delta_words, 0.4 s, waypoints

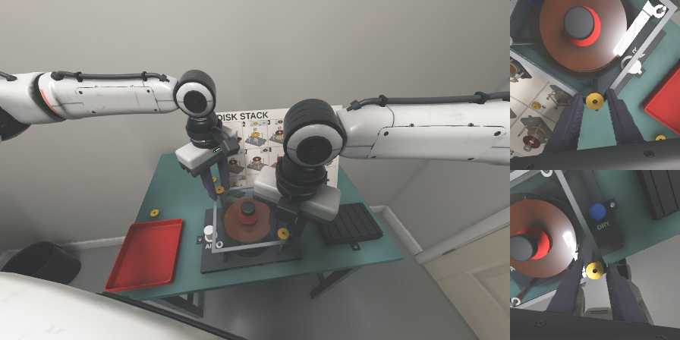R 64 367 169, 0 100 0, 90 0 -44, 35. L -98 370 293, 0 100 0, -63 0 -78, 35. Base. Head 15 45. Camera 1367, 0 71 71, 100 0 0

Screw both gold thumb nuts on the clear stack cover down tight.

R right 0 ccw 53 L right 0 ccw 53 B500500500
